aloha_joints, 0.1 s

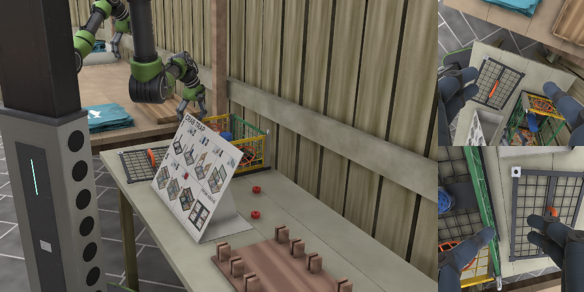R joints -17 -1 97 -24 -78 -126, 465 -130 963, -15 9 -98, -80 57 17, 39, tips 0 -29 145, 12 28 147, -12 27 147. L joints 5 13 117 16 -92 161, 554 231 1183, 0 0 -100, 94 -34 0, 79, tips 0 49 146, 12 -48 147, -12 -48 147. Torso joints 832. Base. Camera -1006 -1081 1582, 81 45 -38, 49 -87 0
[0.085, 0.222, 2.047, 0.276, -1.613, 2.811, 0.63, 0.000, 0.049, 0.146, 0.012, -0.048, 0.147, -0.012, -0.048, 0.147, -0.302, -0.013, 1.688, -0.428, -1.367, -2.206, 0.31, 0.000, -0.029, 0.145, 0.012, 0.028, 0.147, -0.012, 0.027, 0.147, 0.832, 0.000, 0.000, 0.000]

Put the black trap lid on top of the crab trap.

[0.085, 0.222, 2.047, 0.277, -1.613, 2.811, 0.63, 0.000, 0.049, 0.146, 0.012, -0.048, 0.147, -0.012, -0.048, 0.147, -0.531, -0.006, 1.622, -0.537, -1.421, -1.906, 0.31, 0.000, -0.028, 0.146, 0.012, 0.028, 0.147, -0.012, 0.027, 0.147, 0.832, 0.000, 0.000, 0.000]
